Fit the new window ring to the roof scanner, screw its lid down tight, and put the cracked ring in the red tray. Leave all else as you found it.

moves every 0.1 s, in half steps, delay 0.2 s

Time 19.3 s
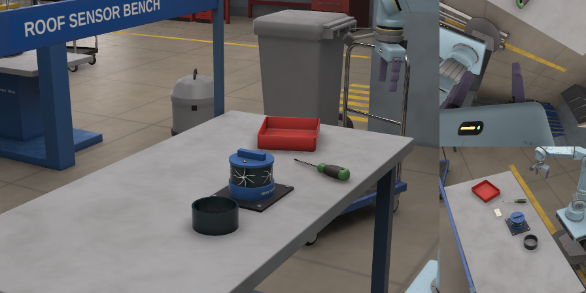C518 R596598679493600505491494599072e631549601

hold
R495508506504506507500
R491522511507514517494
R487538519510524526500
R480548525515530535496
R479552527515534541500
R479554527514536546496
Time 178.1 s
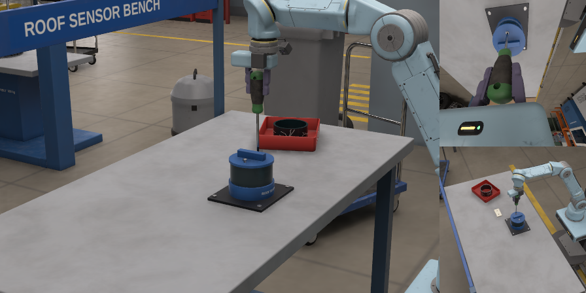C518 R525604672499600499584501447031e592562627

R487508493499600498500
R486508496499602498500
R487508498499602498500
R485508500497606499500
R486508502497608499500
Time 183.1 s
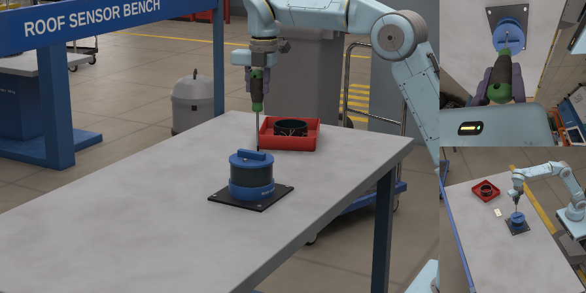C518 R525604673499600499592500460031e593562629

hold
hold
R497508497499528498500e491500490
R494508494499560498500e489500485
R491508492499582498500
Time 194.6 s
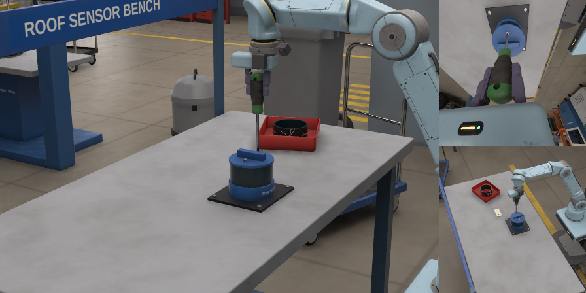C518 R525604673499600499592501460031e593562629

R497508497499530498500
R494508494499560498500
R491508492499580498500
R489508493500592500500
R487508493500598500500
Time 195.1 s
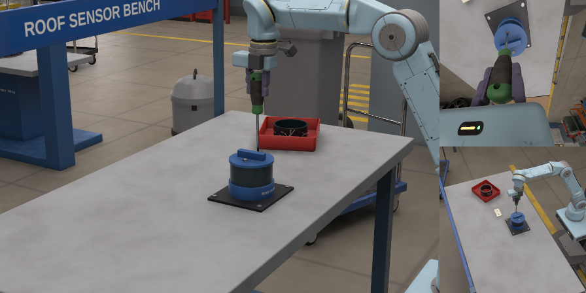C518 R524604671499600500570501429031e592562627

R486508496499602498500
R485508498497604499500e475508487
R485508500498604501500e475510487
R485508500497604499500e474510491
R487508504497606499500e475512493
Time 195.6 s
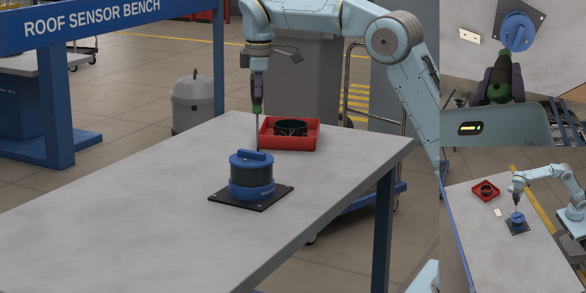C518 R521604671498600501483501401031e587563623

R487508506498608501500
R490508509498608501500
R491508511496610501500
R493508513496612501500
R495508512498614501500
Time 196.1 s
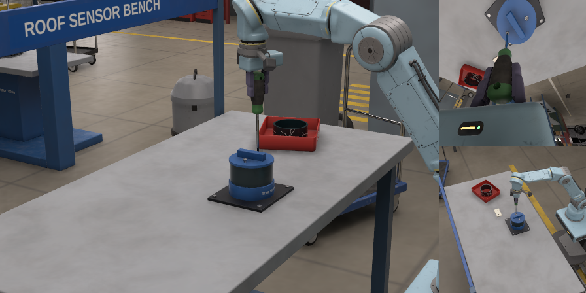C518 R518604673499600503408500462031e581566622

R500508513498614501500
R502508512497612503500
R505508511497612503500
R507508508499612503500
R509508508499612503500
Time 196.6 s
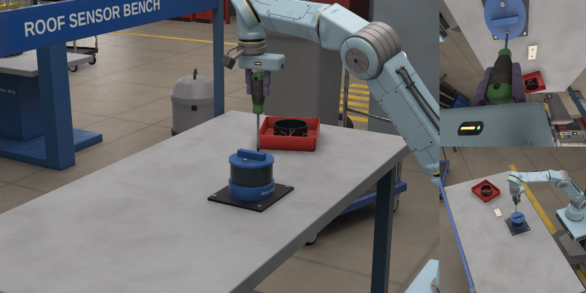C518 R519604677501600502428500570031e576569621

R510508505499614503500
R511508503499616503500
R512508498501616502500
R510502497501600502500e484506476
R503492497501554502500
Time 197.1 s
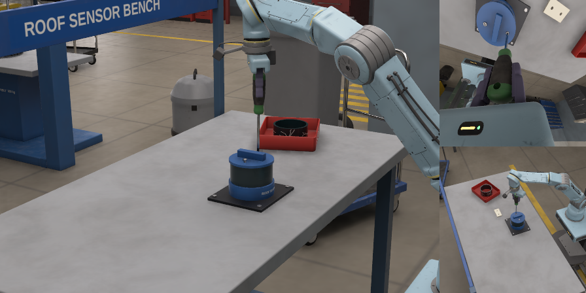C518 R522605678502600500517500599031e572571617

R496486499501498502500
R490486503499440503500
R487496504498400501500
R485500500500390500500
R486498494500390500500
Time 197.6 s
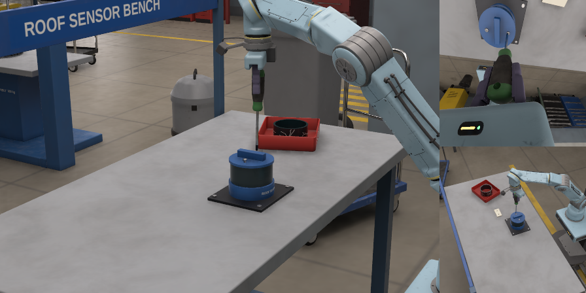C518 R521603679501600500497500600031e573571619

R485500492500390500500
R487502491500392500500
R490500488499390498500
R494498487499390498500
R497498484498388501500
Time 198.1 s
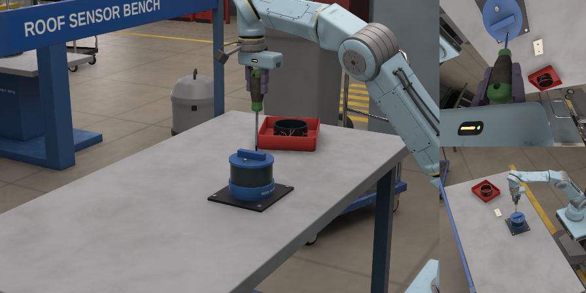C518 R518603676501600501412500547031e576569622

R500500485498390501500
R502502487500390500500
R506500486500392500500
R510498486500390500500
R509498489500394500500
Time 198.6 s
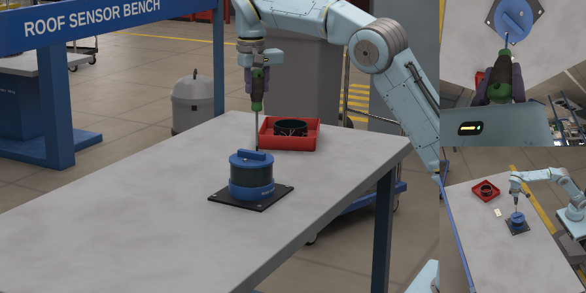C518 R518603672499600501416500446031e582566623

R510500493500396500500
R513500496500398500500
R516500497500400500500
R515500500500398500500
R513500502500400500500
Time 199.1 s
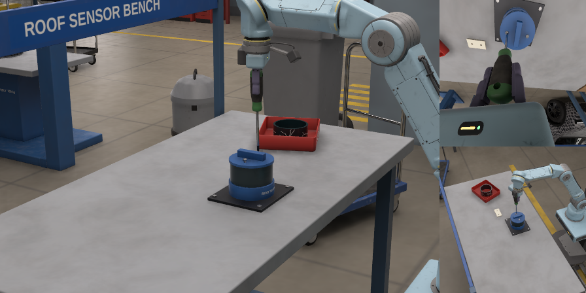C518 R521603671499600500500500400031e588563625

R513498507500400500500
R511500507500402500500
R509500508500412500500
R507500508500424500500
R504502507500448500500
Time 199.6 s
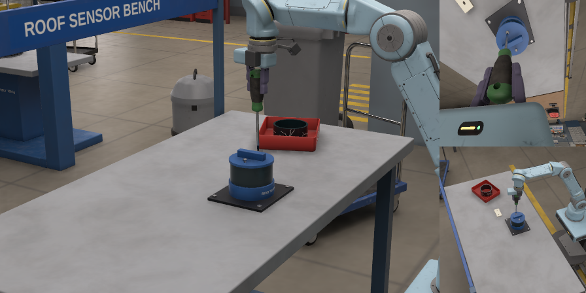C518 R524603672499600499583500445031e592562628

R501506504500478500500
R500510500500494500500
R500514500
R500510500
R500508500
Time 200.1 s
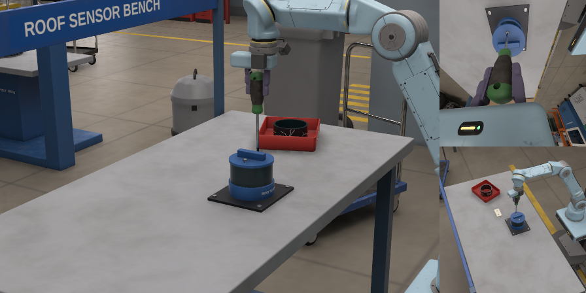C518 R525604673499600499592500460031e593562629

hold
hold
R497508499499520498500
R495508497499544498500
R494508494500570500500
R491508492500590500500
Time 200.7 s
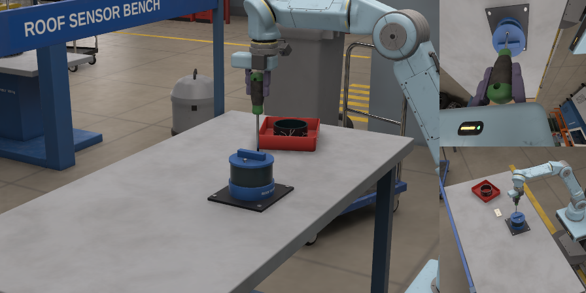C518 R525604672499600499584501447031e593562628

R487508493499600498500
R486508494499600498500
R488508495499586498500
R491508499498568501500
R492508500497556499500
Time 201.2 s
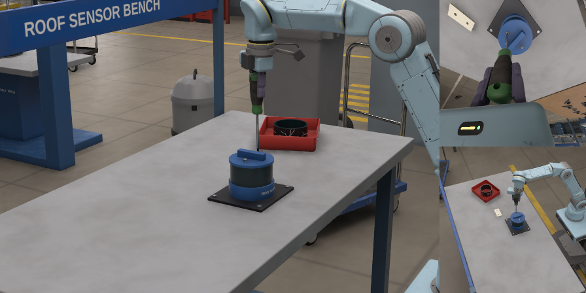C518 R522604671498600501515501401031e590562625

R494508500497550499500
R494508500497548499500
R494508500497548499500
R492508500497548499500
R494508500497548499500
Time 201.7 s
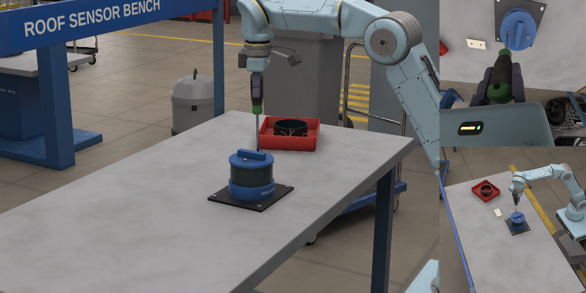C518 R520605671498600502468501405031e587563624

R494508502497548499500e483508493
R494508502496548499500
R494508502497548499500
R494508502498548501500
R495508504496548499500
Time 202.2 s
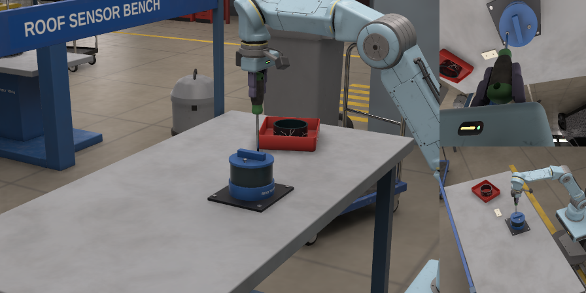C518 R519605672499600502434501425031e584565622

R495508504496546499500
R495508504496548501500
R494508502498548501500
R495508504496548501500
R497508503496548501500
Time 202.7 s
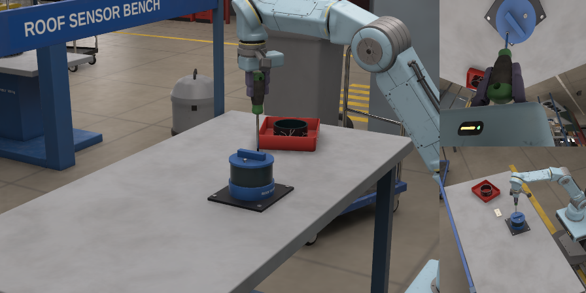C518 R518605673500600503406501465031e581566622

R497508503496546501500
R497508503496548501500
R497508505496548501500
R497508505496548501500
R497508503498540501500
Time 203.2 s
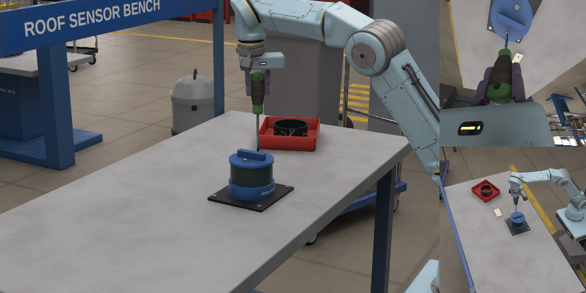C518 R518605675500600503400500503031e578568622

R497508499499528503500
R497508499499522503500
R498508501496520501500
R498508501496518501500
R498508501497520503500
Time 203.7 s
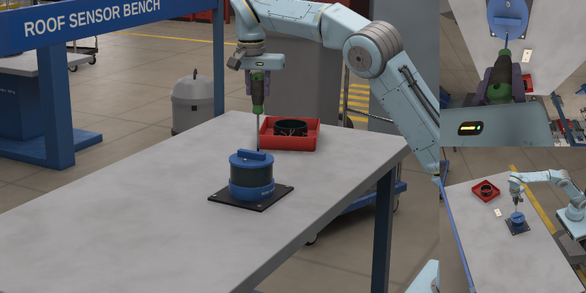C518 R518605676501600503404500529031e577569622

R498508501497520503500
R498508501496520501500
R498508501498520501500
R497508499498520501500
R498508501499520503500
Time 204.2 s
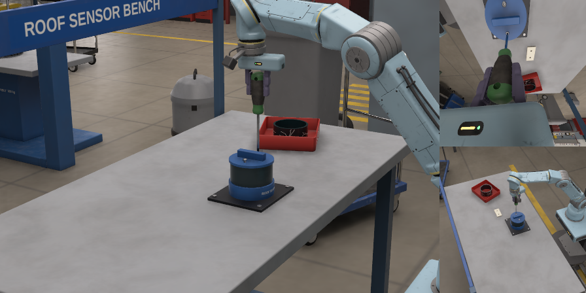C518 R518605677501600502409500542031e577569622

R498508501497522503500
R500500500500500500500
R497500499
hold
hold
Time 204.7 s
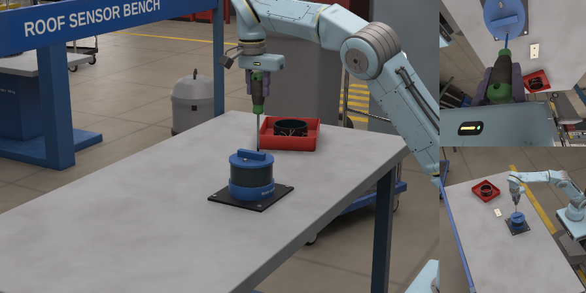C518 R518605677501600502412500548031e577569621

hold
R500496500
R499474498500492500500
R496454495500478500500
R493460485500448500500
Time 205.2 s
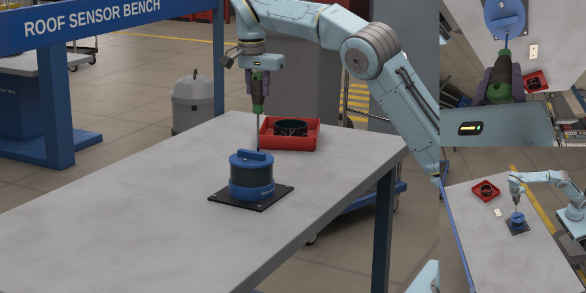C518 R518602676501600502411500546031e576569622

R490480476500418500500
R491492469500404500500
R493498471498402501500
R494500473497402499500
R498502473499402498500
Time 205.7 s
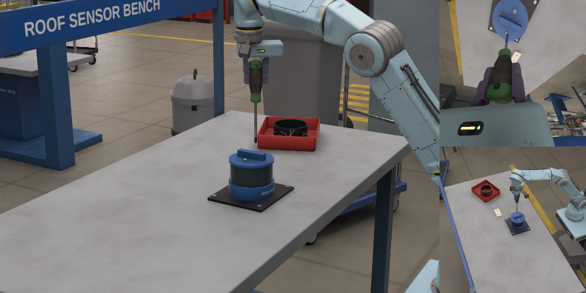C518 R516597670499600502406500465031e579567622

R498504473500400500500
R501502477500402500500
R502502480500402500500
R502502480500402500500
R503500482500402500500
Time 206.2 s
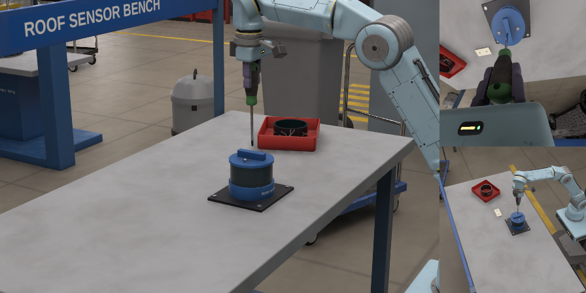C518 R515597664498600501464500407031e584564622

R502500485499402498500
R503502489499402498500
R503502491498400501500
R502502493498400501500
R498502494500406500500
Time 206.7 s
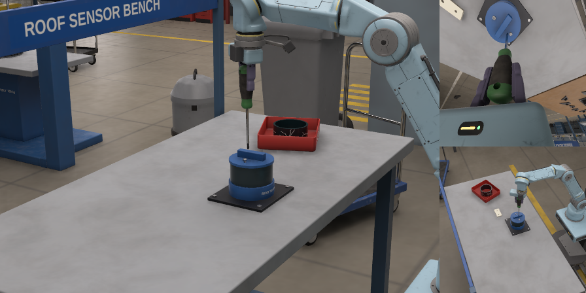C518 R516598660499600499555500416031e588563623

R499500496500430500500
R499500498500454500500
R500500500500478500500
R500500500500494500500
hold
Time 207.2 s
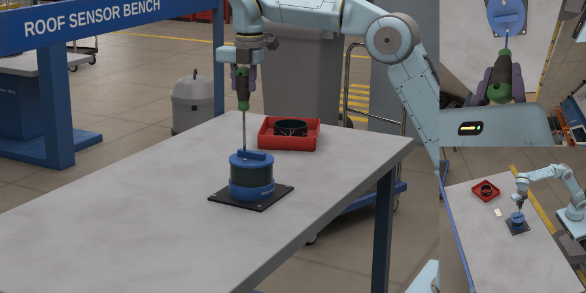C518 R516598659500600499591500460031e588563625

hold
R501510502
R501520504
R501518502
R500512500
R502512499
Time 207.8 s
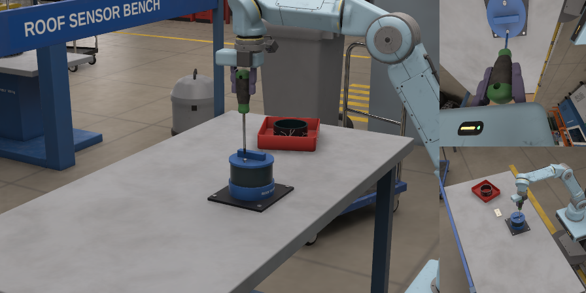C518 R516601659500600499592500460031e589563625

R500514500
R500510500
hold
hold
R497506497500528500500
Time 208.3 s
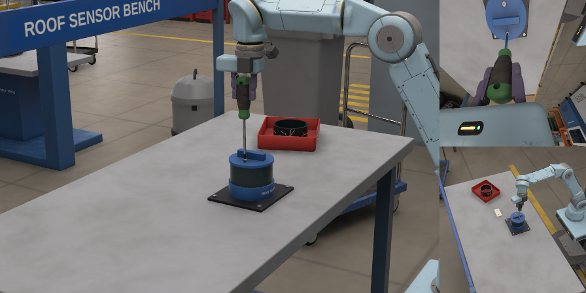C518 R516603659499600499591500460031e590562625

R496506493500560500500
R491506490500580500500
R489506491499592498500
R487506491499598498500
R486506494499600498500
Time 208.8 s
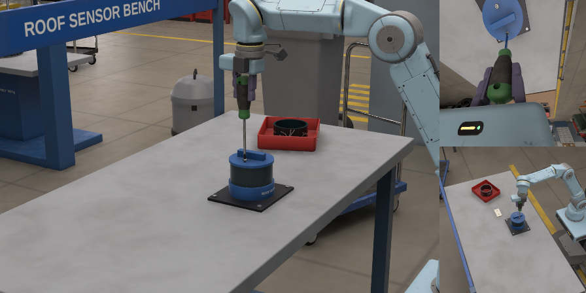C518 R515603658498600500563501422031e588562622

R484506496497602499500
R485504498498604501500
R485504500498606501500
R487504504498608501500
R485504507498608501500
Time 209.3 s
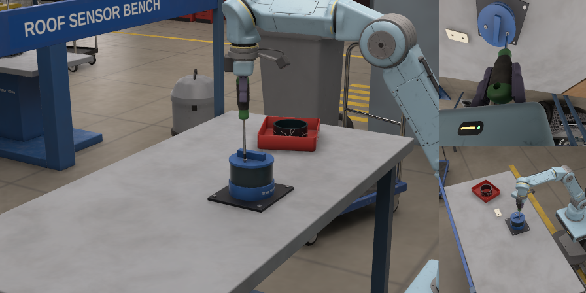C518 R512604657498600501472501404031e583564619

R488504508498608501500
R490504509498610501500
R493504513499612503500
R495504512497610503500
R498504513497612503500
